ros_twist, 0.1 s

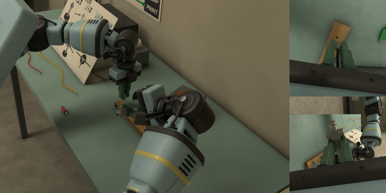R 549 -29 259, -42 78 -46, -22 41 89, 12. L 641 290 70, 0 1 -100, 92 40 1, 12. Base. Camera 326 -667 779, 31 75 -58, 94 -33 8

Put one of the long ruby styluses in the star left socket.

right_twist: {linear: {x: 0.000, y: 0.000, z: 0.000}, angular: {x: 0.00, y: 0.00, z: 0.00}}
right_gripper: {position: 0.000}
left_twist: {linear: {x: -0.005, y: -0.020, z: 0.227}, angular: {x: -0.07, y: -0.08, z: 0.32}}
left_gripper: {position: 0.009}
cmd_vel: {linear: {x: 0.000, y: 0.000}, angular: {z: 0.00}}
